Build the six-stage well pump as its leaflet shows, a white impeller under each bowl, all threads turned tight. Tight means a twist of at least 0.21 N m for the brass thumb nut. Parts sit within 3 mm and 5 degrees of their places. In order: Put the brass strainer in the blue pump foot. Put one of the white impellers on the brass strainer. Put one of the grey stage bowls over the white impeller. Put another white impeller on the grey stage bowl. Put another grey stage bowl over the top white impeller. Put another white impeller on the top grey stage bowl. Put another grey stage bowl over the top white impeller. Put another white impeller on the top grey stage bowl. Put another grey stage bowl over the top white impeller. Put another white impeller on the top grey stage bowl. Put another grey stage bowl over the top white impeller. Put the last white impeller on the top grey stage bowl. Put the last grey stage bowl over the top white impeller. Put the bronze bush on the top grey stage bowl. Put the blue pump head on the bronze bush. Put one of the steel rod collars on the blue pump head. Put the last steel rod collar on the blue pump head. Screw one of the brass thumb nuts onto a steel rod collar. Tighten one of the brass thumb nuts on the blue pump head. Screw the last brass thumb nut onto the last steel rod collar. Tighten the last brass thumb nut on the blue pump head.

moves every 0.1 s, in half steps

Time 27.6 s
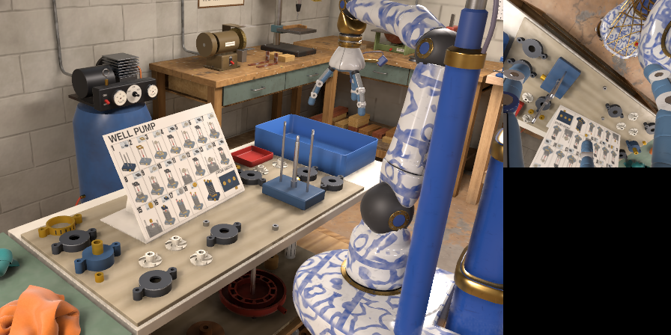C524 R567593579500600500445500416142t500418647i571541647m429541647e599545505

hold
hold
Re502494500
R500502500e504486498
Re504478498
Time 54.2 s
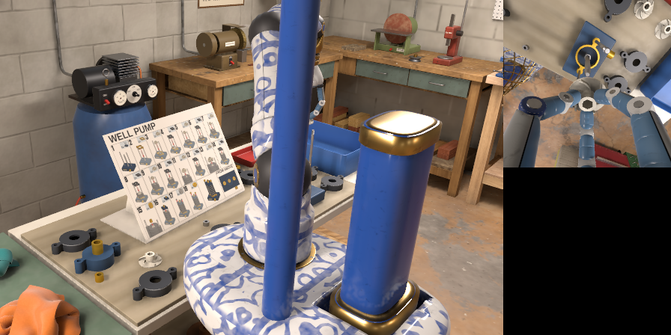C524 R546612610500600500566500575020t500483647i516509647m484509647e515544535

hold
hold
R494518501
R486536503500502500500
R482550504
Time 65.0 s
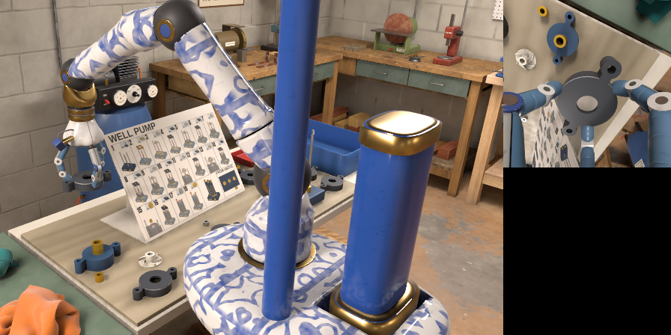C524 R411631531499600501436499576068t500458646i536521646m464521646e471535492

R634470509498538498500
R636478509498538498500
R636480509498538498500m515489496
R636480509500538498500
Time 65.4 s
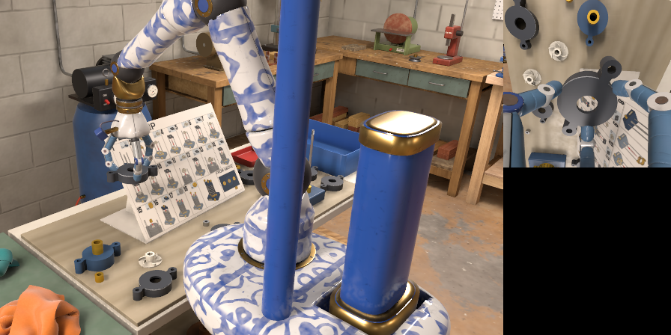C524 R435627532499600500455499589068t500458646i536521646m464521646e490523487

R638482509500538498500
R636482509498538498500
R636482511498538498500
R635480513498538496500
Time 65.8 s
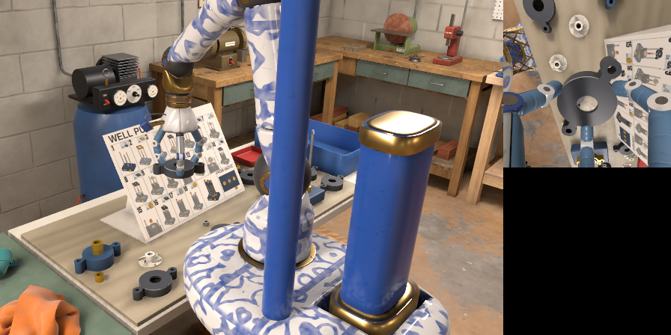C524 R466623535499600500483500599068t500458646i536521646m464521646e509517482

R632480525500538496500
R629480539500538498500
R622480556500536498500
R612480574498536498500
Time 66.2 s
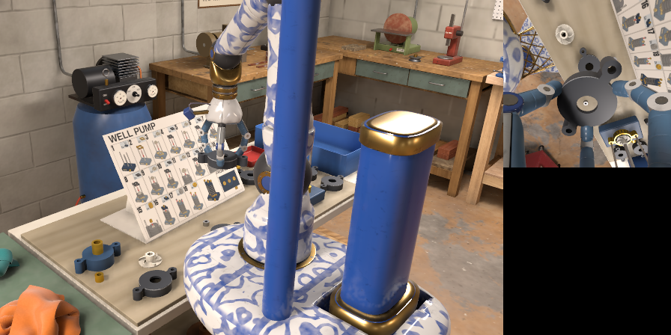C524 R492619544498600500509500600068t500458646i536521646m463521646e520516479

R599480591500532496500
R590482602500530496500
R585482607500528498500
R581482611502528498500
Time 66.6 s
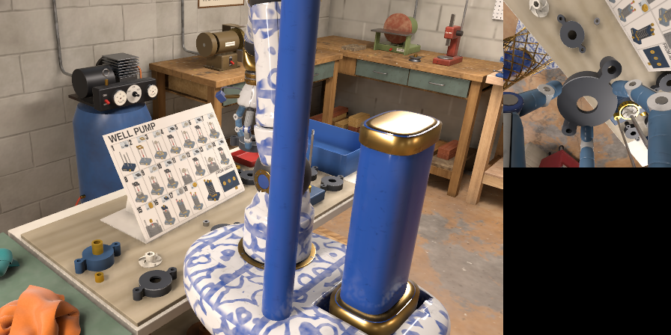C524 R510615565499600499530501595068t500458646i536521646m463521646e513517489

R581482611502528498500
R581482611502528498500
R583482611502526498500e477550604
R581482613502526498500
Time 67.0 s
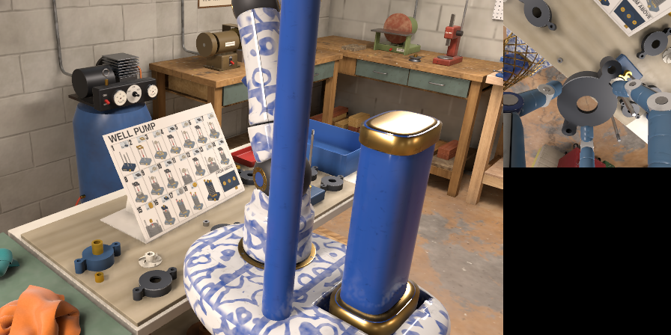C524 R524611585499600499546501589068t500458646i536521646m463521646e506526510

R579482611502526498500
R577484607502526498500
R570486596502524498500
R558494579502520498500
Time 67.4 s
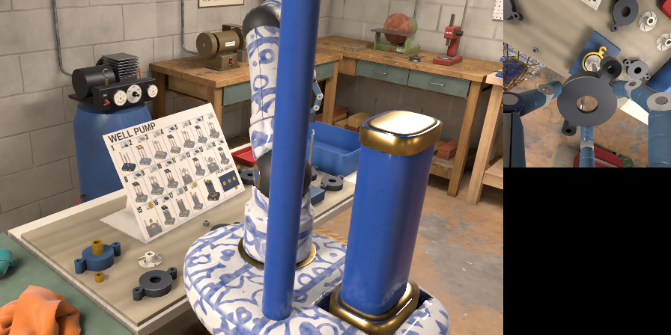C524 R541607609500600499563501578068t500458646i536521646m463521646e511540531

R536510549504512500500
R518522526504506500500
R507518509
hold
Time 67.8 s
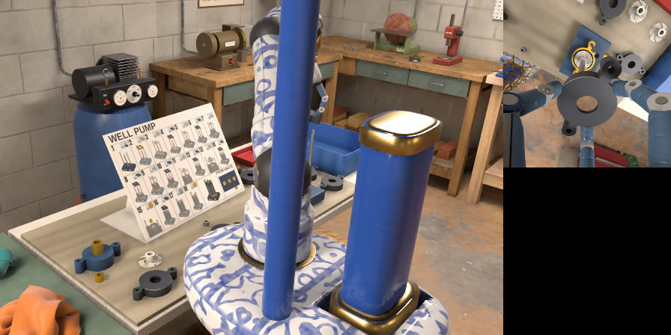C524 R545611614500600500566500575068t500458646i536521646m463521646e515547538

R500502500
R500500500
hold
hold
R498502498
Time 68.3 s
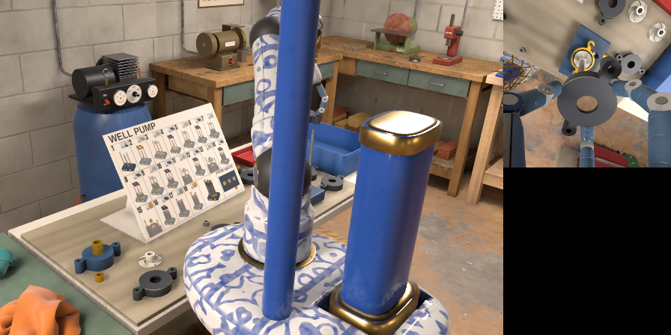C524 R545611614500600500566500575068t500458646i536521646m463521646e515546538

R496504496
R495506494
R495508494
R495508494
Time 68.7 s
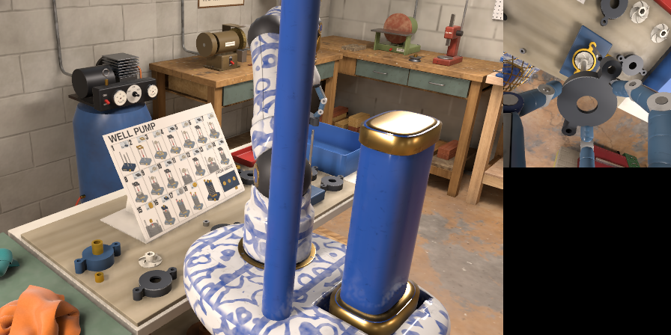C524 R544612613500600500566500575068t500458646i536521646m463521646e514546537

R495506494
R495506494
R495508494
R496510496
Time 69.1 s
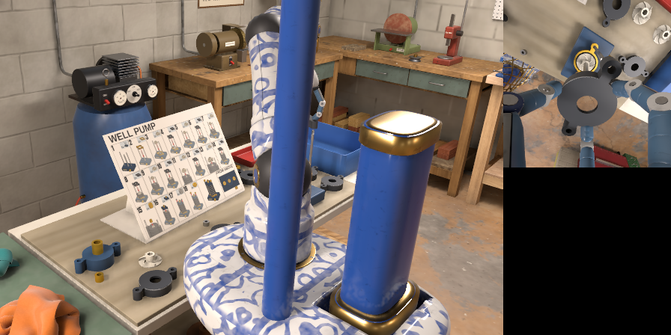C524 R543614611500600500566500575068t500458646i536521646m463521646e513545536

R498510496
R500510498
R500510498
R500508500
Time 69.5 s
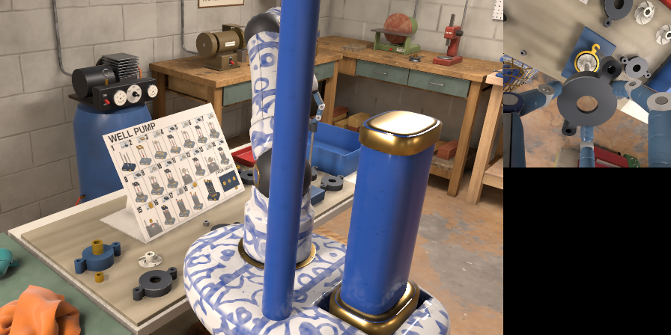C524 R542616611500600500566500575068t500458646i536521646m463521646e512545536

R500504500
hold
Ri486490496m515488495
hold
R500508500
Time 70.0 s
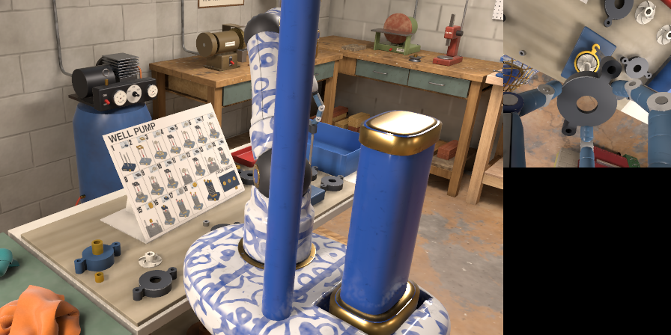C524 R542617611500600500566500575068t500458646i536520646m463521646e512545536

R500526500
R498550500
R498572500
R498586500
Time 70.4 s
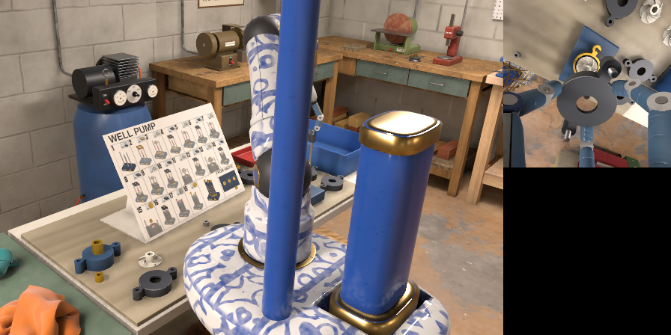C524 R542627611500600500566500575068t500458646i536520646m464520646e511547537

R500592500
R500588500
R500580500500500500500
R500564500e493528517
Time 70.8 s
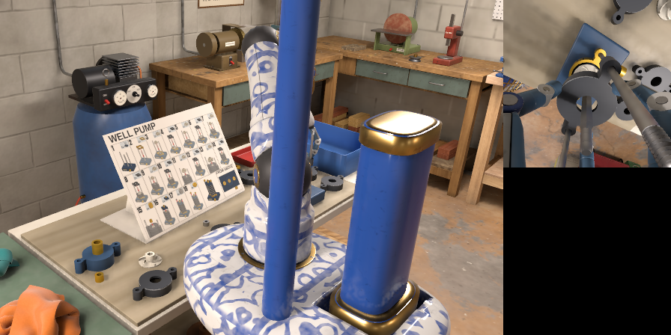C524 R542645611500600500566500575068t500458646i536520646m463520646e511553542

R500544498
R498524498t500507499i493496499m508494499
R500510500t500499500i500499500m501500500
Ri501500500m499500500
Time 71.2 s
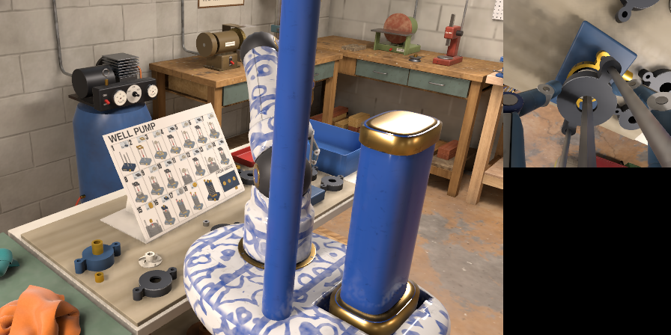C524 R542652611500600500566500575069t500457646i537520646m463521646e510556544

R500494500t500498500i501501500m499501500
R500492500t500498500i502501500m498501500
Rt500498500i502501500m498501500
Rt500494500i506504500m495503500
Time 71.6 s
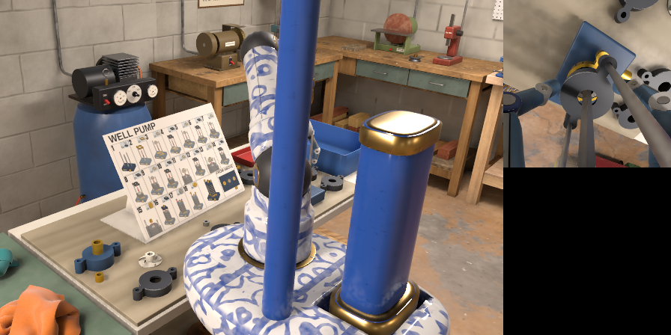C524 R542651611500600500566500575074t500454646i538521646m461522646e510556543

Rt500495500
hold
R500496500
R500482500m499501500
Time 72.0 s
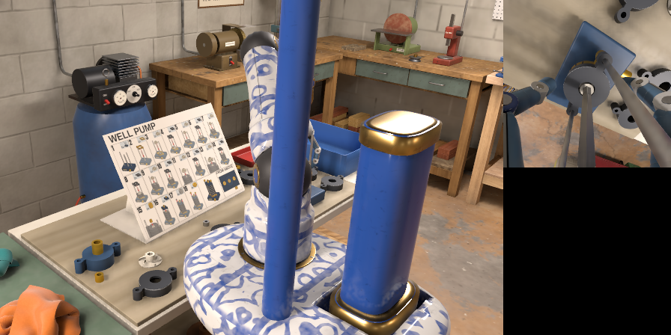C524 R542651611500600500566500575084t500450646i543525646m457524646e510556543

R500460500t500503500i497499500m503499500
R500430498t500509500i492496500m508496500
R500406498t500512500i490494500m511494500
R500388500t500512500i490494500m510494500
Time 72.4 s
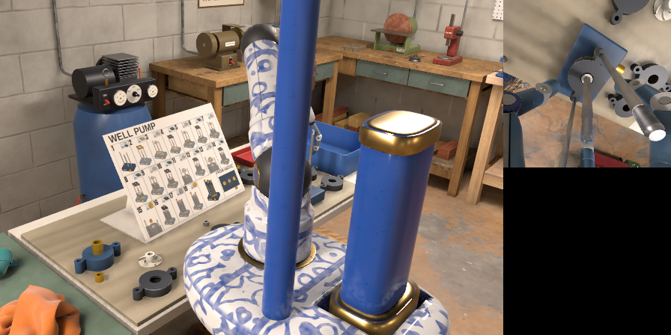C524 R542637611500600501566500575071t500457647i538522646m462522646e511550540

R498380500t500512500i490494500m510494500
R496384500498502500500t500512500i490494500m510494500
R486398497498504500500t500512500i490494500m510494500
R460430495500510500500t500503499i496498499m504498499
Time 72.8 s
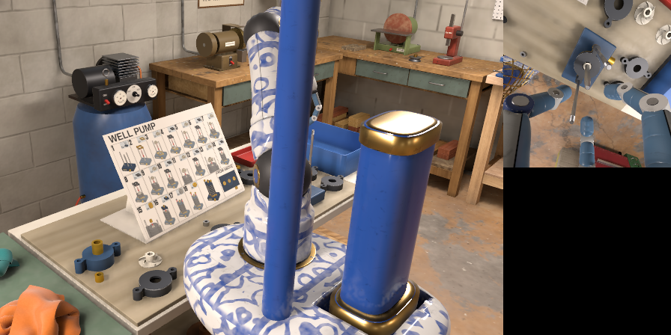C524 R541614611500600500567500574044t500471647i526515647m474515647e512544535

R431460490500518500500t500511496i485492494m515492494
R401478486498528500500t500502500i497498500m503499500
R385488484498532500500t500507499i492495498m508496498
R385492484500532500500t500513495i485491493m515491493e440494471
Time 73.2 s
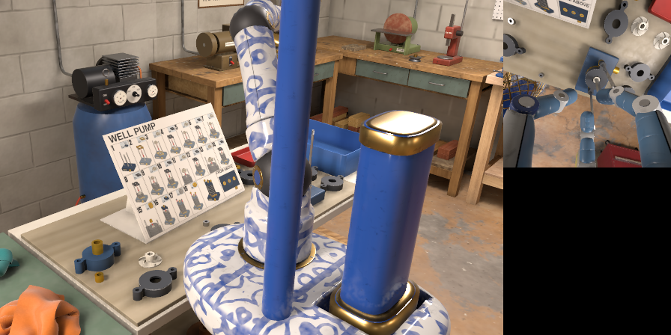C524 R523608608501600500579499562028t500478645i519511645m482511645e503540529

R397494483500528502500t500501500i499499500m501499500e446498473
R425494488500520502500t500494502i506504503m493503503e463498483
R451496492500514500500m488507506
R474498498
